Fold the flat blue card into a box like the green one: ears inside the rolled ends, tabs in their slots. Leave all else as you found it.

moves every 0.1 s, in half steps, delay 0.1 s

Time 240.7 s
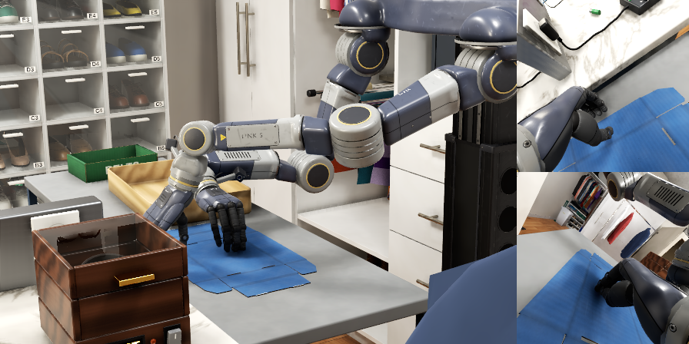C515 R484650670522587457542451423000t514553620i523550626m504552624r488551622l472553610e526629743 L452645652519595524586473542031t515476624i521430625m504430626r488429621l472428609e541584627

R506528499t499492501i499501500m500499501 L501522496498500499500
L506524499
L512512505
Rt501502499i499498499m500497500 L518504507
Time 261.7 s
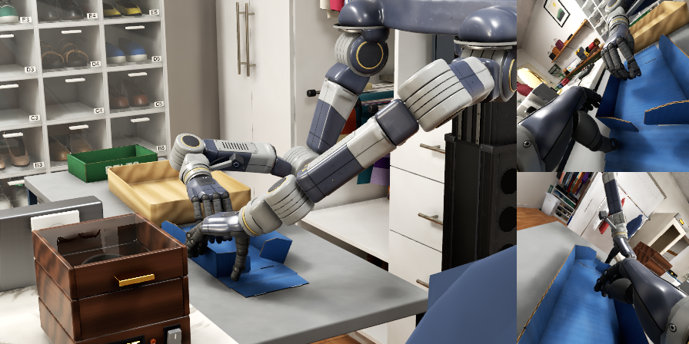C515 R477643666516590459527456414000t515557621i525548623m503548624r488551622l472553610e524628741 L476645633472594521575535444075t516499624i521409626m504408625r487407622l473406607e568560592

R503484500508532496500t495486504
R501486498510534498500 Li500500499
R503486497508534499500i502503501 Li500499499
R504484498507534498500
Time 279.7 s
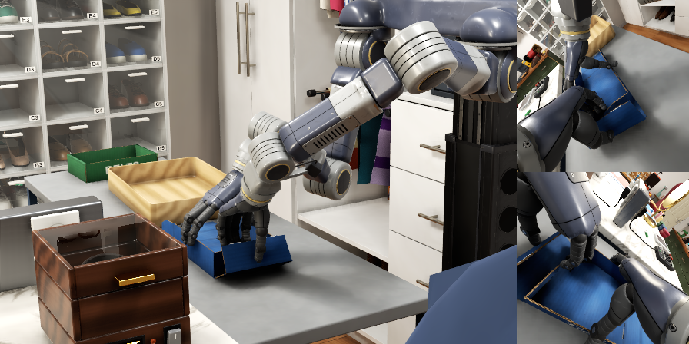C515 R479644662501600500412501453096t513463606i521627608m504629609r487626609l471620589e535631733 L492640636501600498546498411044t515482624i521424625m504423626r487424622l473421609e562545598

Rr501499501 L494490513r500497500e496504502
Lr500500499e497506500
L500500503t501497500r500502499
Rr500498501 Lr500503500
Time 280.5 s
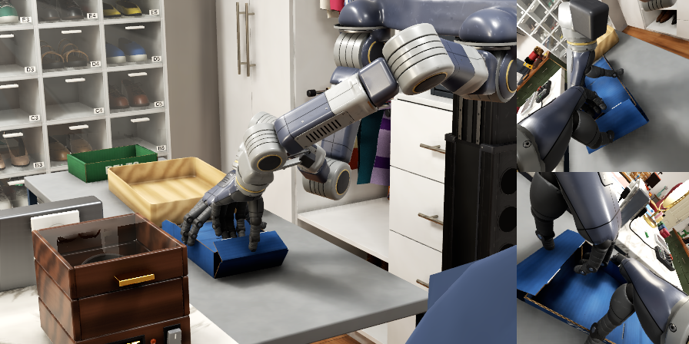C515 R479644662501600500412501453096t513463605i521627608m504629609r487625609l471620589e535632733 L489636641498600505546505411045t514484624i521424625m504423626r487423622l473421609e562546597

L491492521534500515500t501489499i500505500r500502500l500502500
L492498519533500517500t501488498m500503499
L493500515534500518500t501491499i500505500m500503500r500502500l500502500
Rt502505504 L496502507534500518500t500505501i500499500m500501500
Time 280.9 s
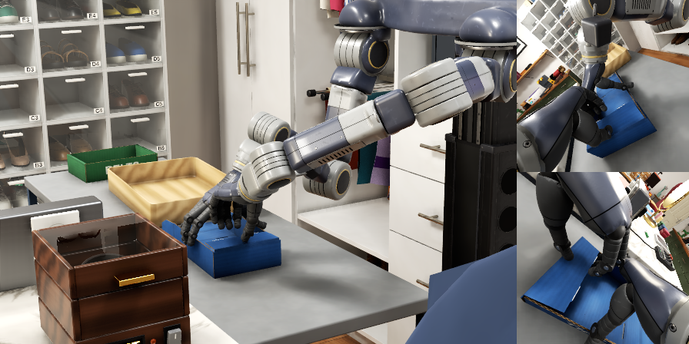C515 R479644662501600500412501453096t513463605i521627608m504629609r487626609l471620589e535632733 L487633646486595529543532416030t515473623i521429625m504427625r487426622l473424609e569559591

L499502504530500514500t500508502i500499500
L500502503516500508500t500510502m500500501
L504496493t500510501i500497500m500498500r500498500l500498500
L515472460t500509501m500498500
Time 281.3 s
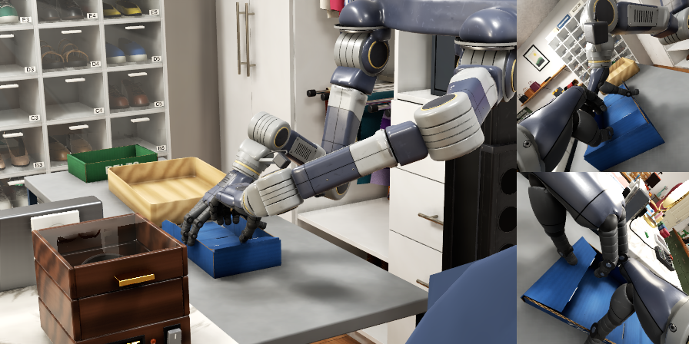C515 R479644662501600500412501453096t513463606i521627608m504629609r487626609l471620589e535632733 L486633647478587544539549423035t515478624i521428625m504428625r487427622l473425609e574572590

L525456432t500509500i500497500m500497500r500497500l500497500
Rt501504504 L526470431
L523490444t500500499i500499500r500498500l500498500
L518498450t500496500i500499500m500499500
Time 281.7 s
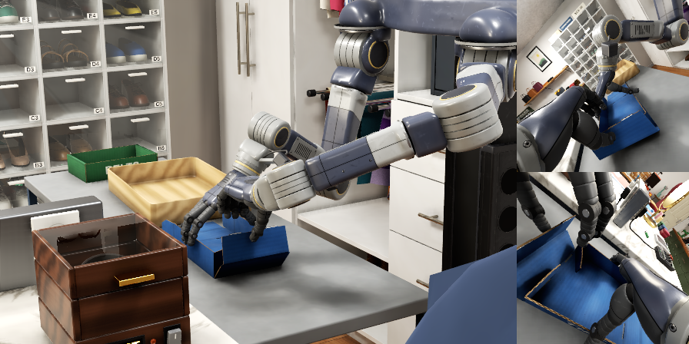C515 R479644662501600500412501453096t513464606i521627608m504629609r487626609l471620589e535632733 L491626634477587544540549423047t515487624i521425625m504425625r487424622l473422609e580568586

Rt501503502 L519502446
Rr501498501 L525514430
L530530423
L527552439
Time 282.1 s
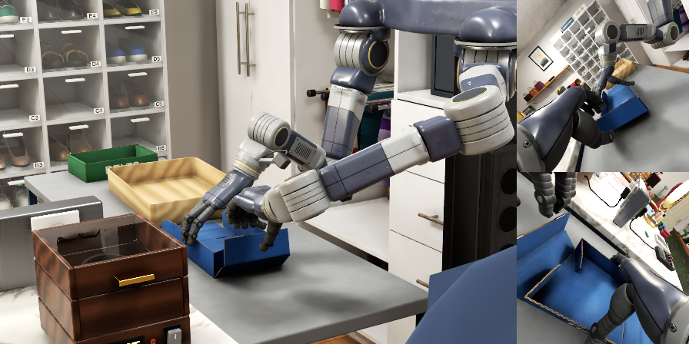C515 R479644662501600500412501453096t513464606i521628608m504629609r487626609l471620589e535631733 L496628620477587544539550423044t515483625i521424625m504424625r487423622l473421609e585569585

L518560463500500500500
L509536486
Ri501498501 L501510498
hold
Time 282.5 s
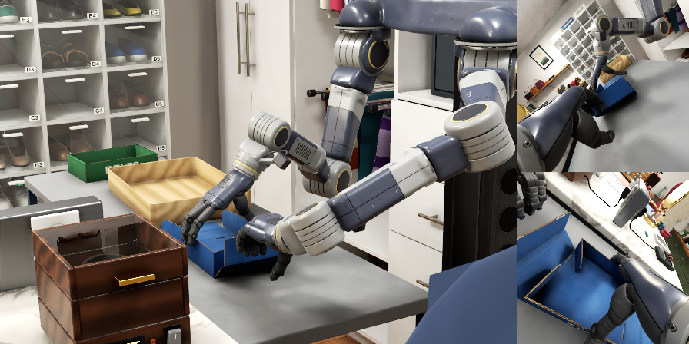C515 R479644662501600500412501453096t513464606i521628608m504629609r487626609l471620589e535632733 L499638613477587545539550423044t515483625i521424625m504424625r487423622l473421609e585576586

hold
R500512500
R498512499
hold
hold
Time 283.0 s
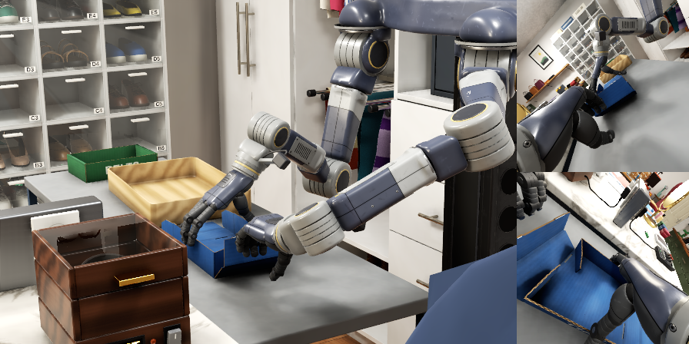C515 R479644662501600500412501453096t513464606i521627608m504629609r487625609l471620589e535631733 L499638613477587544539550423044t515483625i521424625m504424625r487423622l473421609e585576586

hold
R499508502500500500500t502503503i500499501
R499506504503502497500t502502502r500499500
R498504506503502497500t500501500
R499500507501502496500t499499499i500499500r500501500
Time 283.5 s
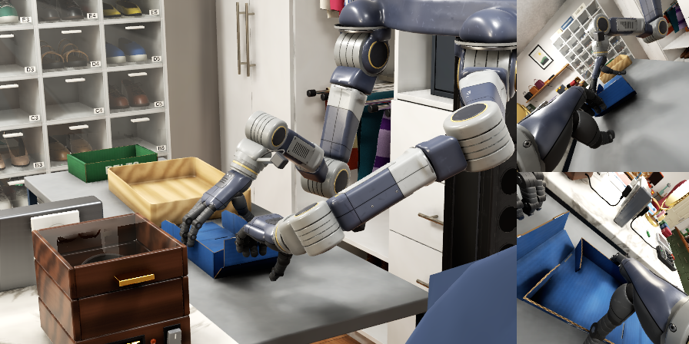C515 R479644662504600502412504453096t514464607i522627608m504629609r488625609l471620589e534631732 L499638613477587544540550423044t515483625i521424625m504424625r487423622l473421609e585576586

hold
hold
R502498504r500499500
Ri500500501r500499500
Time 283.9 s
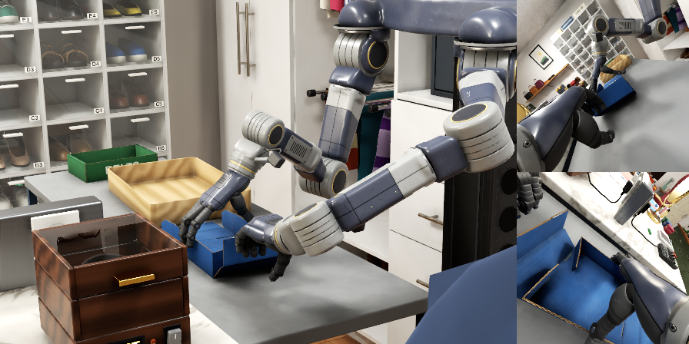C515 R478644663506600502411506454096t513463606i522627608m504629609r488626609l471620589e534631732 L499638613477587544540550423044t515483625i521424625m504424625r487423622l473421609e585576586

R500500503500500500500t499501500
hold
Ri499499500
hold
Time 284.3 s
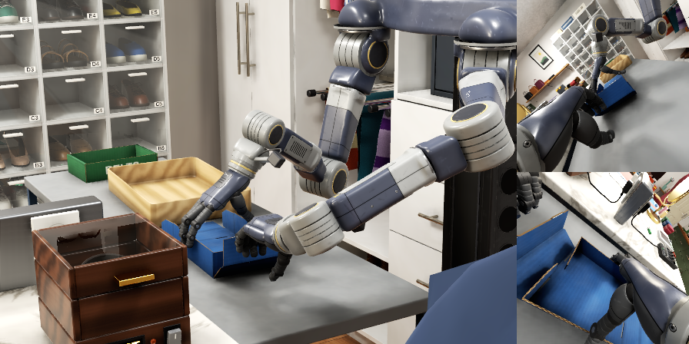C515 R478644663506600503411506454096t513463605i522628608m504629609r488626609l471620589e534631732 L499638613477587544540550423044t515483625i521424625m504424625r487423622l473421609e585576586

hold
R500502503500502503500 L489502522506500502500
R499506504498504506500i500499501 L475504542511502506500
R499508504496502505500 L472500552516502508500
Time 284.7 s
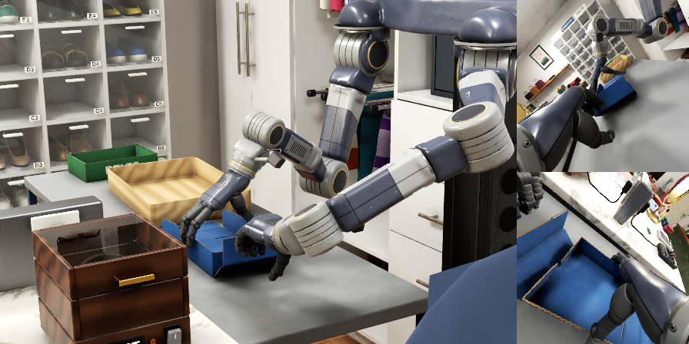C515 R478644663505600503411506455096t512463605i521627608m504629609r488626609l471620589e534631732 L498638614477586546539551424044t515483625i521424625m504424625r487423622l473421609e584577586

R499510504496500505500 L473494558521500509500
Rt501501502 L471494559522500511500
L471498559518500510500
L475500552
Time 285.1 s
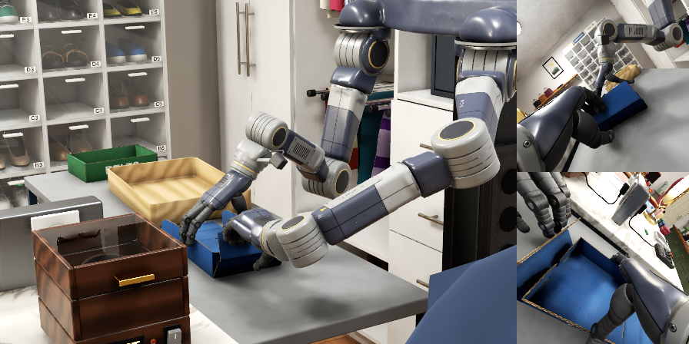C515 R478644663503600501411503455096t513463605i521627609m504629609r488626609l471620589e535631733 L492637627471576558534565432044t515483625i521424625m504424625r487423622l473421609e580585590

L478498542497500500500e482494506
R500510503r499500500 L486498530488500495500e486478498
L489498522485500493500e488472495
L492500519484500492500
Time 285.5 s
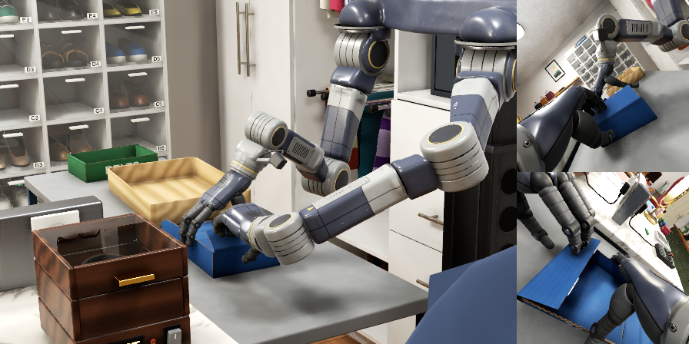C515 R478644663503600501411504455096t513463606i521627608m504629609r487626609l471620589e535631733 L487637636471576558534565432044t515483625i521424625m504424625r487423622l473421609e577585592

L492500519482500490500
Rr500499501 L494502516479500491500
L496502515478500489500m500499501
L494504513476500488500
